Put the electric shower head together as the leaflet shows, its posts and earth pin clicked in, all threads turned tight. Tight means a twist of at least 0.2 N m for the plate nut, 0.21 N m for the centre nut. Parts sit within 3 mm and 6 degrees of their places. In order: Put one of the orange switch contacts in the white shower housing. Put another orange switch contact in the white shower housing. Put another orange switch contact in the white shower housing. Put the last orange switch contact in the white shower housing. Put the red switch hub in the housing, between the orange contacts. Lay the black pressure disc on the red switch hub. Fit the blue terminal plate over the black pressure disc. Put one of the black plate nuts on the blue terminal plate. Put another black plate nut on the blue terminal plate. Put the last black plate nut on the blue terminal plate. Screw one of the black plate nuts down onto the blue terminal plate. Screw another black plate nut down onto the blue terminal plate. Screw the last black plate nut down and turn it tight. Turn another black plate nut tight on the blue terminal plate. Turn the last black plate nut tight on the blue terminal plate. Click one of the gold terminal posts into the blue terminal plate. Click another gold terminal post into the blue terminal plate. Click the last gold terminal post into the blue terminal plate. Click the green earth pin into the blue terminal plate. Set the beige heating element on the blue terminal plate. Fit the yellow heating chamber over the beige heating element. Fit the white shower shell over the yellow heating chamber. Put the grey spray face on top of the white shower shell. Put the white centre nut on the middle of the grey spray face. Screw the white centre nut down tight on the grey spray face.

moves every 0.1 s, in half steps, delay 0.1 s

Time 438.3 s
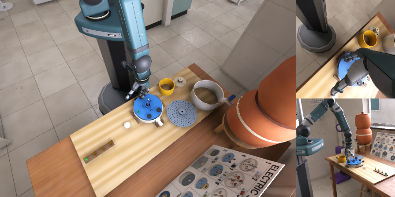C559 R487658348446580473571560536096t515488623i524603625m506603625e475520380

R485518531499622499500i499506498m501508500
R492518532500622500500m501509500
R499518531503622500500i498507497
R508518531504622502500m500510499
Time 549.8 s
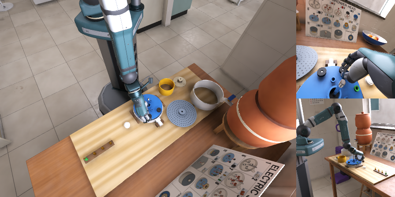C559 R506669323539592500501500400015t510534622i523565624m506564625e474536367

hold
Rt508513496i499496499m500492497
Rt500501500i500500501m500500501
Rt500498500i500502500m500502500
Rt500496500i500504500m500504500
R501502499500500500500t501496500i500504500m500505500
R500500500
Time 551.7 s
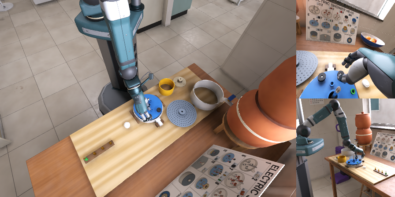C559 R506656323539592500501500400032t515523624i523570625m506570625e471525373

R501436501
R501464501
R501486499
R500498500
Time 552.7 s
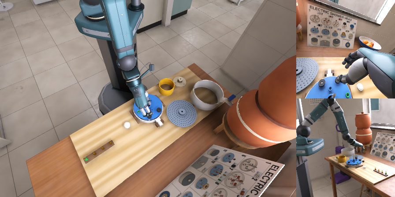C559 R506647323539592500501500400042t514514626i522582628m506560618e468517378

Rt501474497i494523496m500484459
Rm501494473
Rt500493498i498506498m501498491
Rm501500496
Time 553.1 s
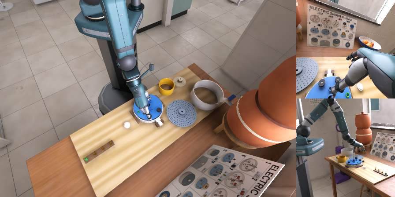C559 R506647323539592500501500400070t515489623i516605624m506543577e468517378

hold
hold
Rm500500499
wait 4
R483498488494494508500t500514502i499485502
R464498474490486518500t500516502i499482502
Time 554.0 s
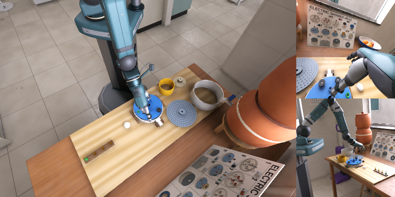C559 R505647322537593500503499400066t515491624i516602625m507544574e467517378

R443498458484478529500t500514501i500485501
R429498449482472536500t500509500i500489500
R421498443481470541500t500509499i500489500
R419500442481468543500t500510500i500489500
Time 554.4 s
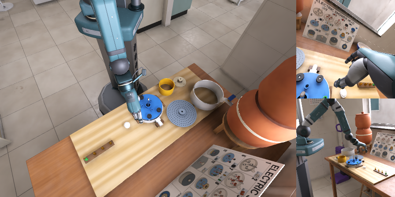C559 R491647312513599492523489403040t515508625i515582626m507544574e461518375

R419508442483468543500t500510500i500488500
R419520444485468545500t500510500i500488500
R421540446485468545500t500509500i500492500
R422556447485468545500t500510500i500494500
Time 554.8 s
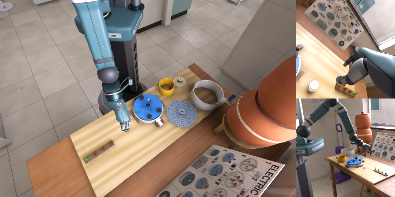C559 R473652300485597480548490413021t515520625i515569626m507544574e455523369

R432566455489470541500t500500499
R443564463491474534500t500507498i501489497m500500499
R458550474492482524500t500505500i500499500m499500500
R472534482494488517500t500503500
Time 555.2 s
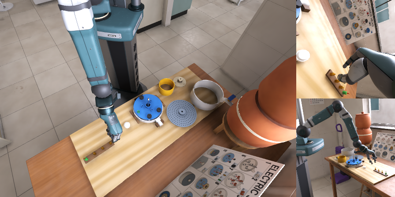C559 R461664291466589469565498424010t515527624i516561624m506544574e451535360

R486516491t500502501m500500501
R496506498500498503500
hold
hold
hold
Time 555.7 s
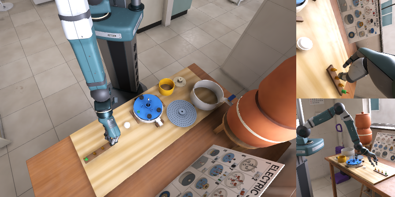C559 R459666290464587467567500426010t515529625i515565626m506544575e451537359

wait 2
R499514501
R499530501
R500538500
R500536500
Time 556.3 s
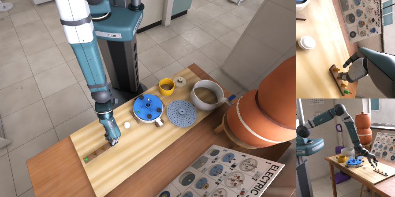C559 R459671290464587467567500426010t515529625i515565626m506544575e451541357

R499532501
R500524500
R500514500
hold
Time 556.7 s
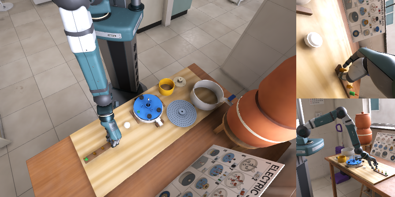C559 R459676290464587468567500426010t515529625i515565626m506544575e451545355

hold
hold
Rt499506500i500494500
hold
Rt500506500i501493500
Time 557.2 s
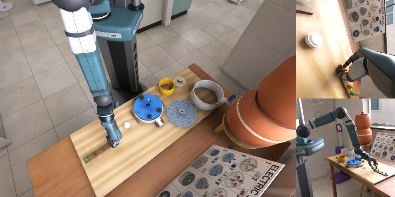C559 R459676290464587467567500426004t515533625i515561626m506544575e451546355

Rt501506500i501493500
Rt500502499i500498499
Rt501505498i501494498m500500499
Rt501507497i501492497m500500497
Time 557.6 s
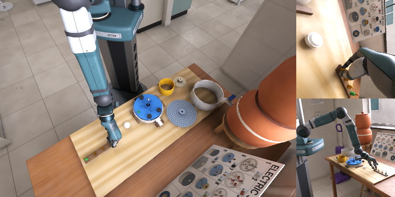C559 R459676290464587467567500426001t515535625i516558626m506544575e451545355

hold
R503488503504504496500m500500497
R508468506512512489500m500500497
R518452513525528477500m500500497
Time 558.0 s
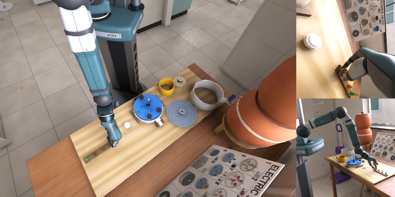C559 R460674291466590472564500423001t515535624i516558626m506544571e451542357

R532452522539548463500
R542456526551564457500m500500497
R545462529556572460500
R545468532555578467500
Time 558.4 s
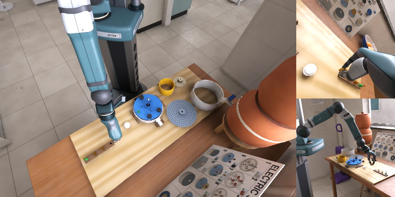C559 R468665298489599513529516406001t515535624i516558626m506544567e453533362

R544476535553580474500m500500497
R547484535553582483500
R546490536551582493500
R547496538550582500500
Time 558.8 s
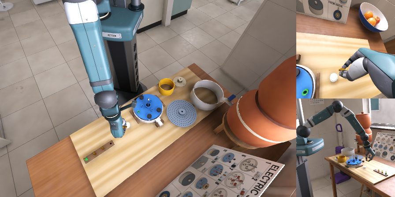C559 R479661307521586546478550416001t515535624i516558626m507544565e457533362

R547500541546582508500
R550502544543580517500
R550502544542578526500
R551500545539576535500
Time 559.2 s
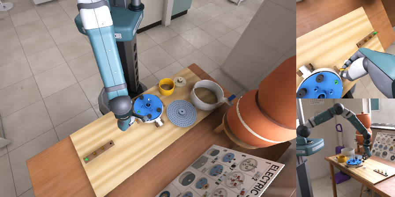C559 R490660316542574553434564462001t515535624i516558626m507544565e464539361

R551502545533572543500
R554502545529568550500
R554504545526562559500
R551508542521554560500
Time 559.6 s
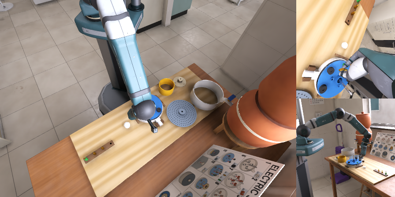C559 R501661325540579547409538514001t515535624i516558626m507544565e476551362

R546512536513544557500
R535514528507532548500
R524512519505520534500
R512510510502510520500
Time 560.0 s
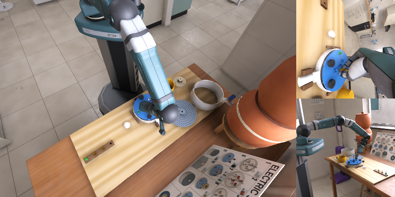C559 R509663332522587545408503539001t515535624i516558626m507544565e485566363

R503506503501504507500
hold
R497500500500500500500
hold
